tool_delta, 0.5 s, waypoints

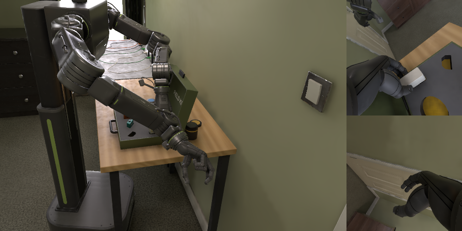R 94 564 621, 4 57 -82, 100 -1 3, 44, tips 12 11 105, 20 68 105, 6 67 106, -9 34 55, -18 32 49. L -39 589 1000, -13 97 20, -29 -23 93, 19, tips 13 -24 104, 20 -55 105, 5 -55 105, -9 -36 47, -18 -35 42. Base. Camera 1485, 2 49 87, 100 -4 0

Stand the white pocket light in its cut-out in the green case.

R500500500t500500500i500501500m500501500r500500499l501500500 L499498507500500500485t502483494i499509497m500510496r500500500l500500500 B500500500
